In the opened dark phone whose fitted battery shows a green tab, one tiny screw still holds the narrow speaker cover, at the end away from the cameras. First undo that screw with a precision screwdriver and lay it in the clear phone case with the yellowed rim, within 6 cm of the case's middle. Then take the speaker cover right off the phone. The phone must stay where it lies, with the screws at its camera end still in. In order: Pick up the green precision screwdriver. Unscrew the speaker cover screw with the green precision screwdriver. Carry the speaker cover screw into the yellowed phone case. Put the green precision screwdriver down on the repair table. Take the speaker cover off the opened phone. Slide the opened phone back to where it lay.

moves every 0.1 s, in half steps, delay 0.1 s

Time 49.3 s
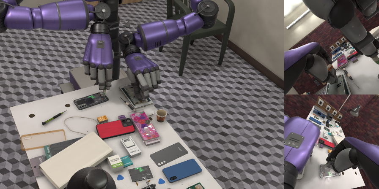C540 R476757573500600494507494400000t527569717i542592719m511592719r482575598l461573589e357676578 L524768560525578443469562572012t529446696i530390698m511424630r483430616l463431604e602702675

R500500503t500508498i499496499m499496498
Rt500507498
Rt500509497i498495498
R499496502t500510497m500495498
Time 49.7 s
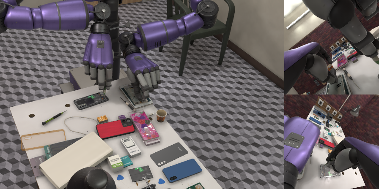C540 R476757573500600494507494400000t528569717i542591720m510592719r482575598l461573589e357676578 L524768560525578443469562572012t529446696i530390698m511424630r483430616l463431604e602702675

R499492502
R499492502t499506498i499496499m500497499r500501499
R500494500
R500500500
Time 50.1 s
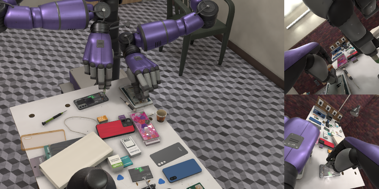C540 R476756573500600494507494400000t527569717i541592720m511592719r482575598l461573589e357675578 L524768560525578443469562572012t529446696i530390698m511424630r483430616l463431604e602702675

R500502500
R500504503
R499504504
hold
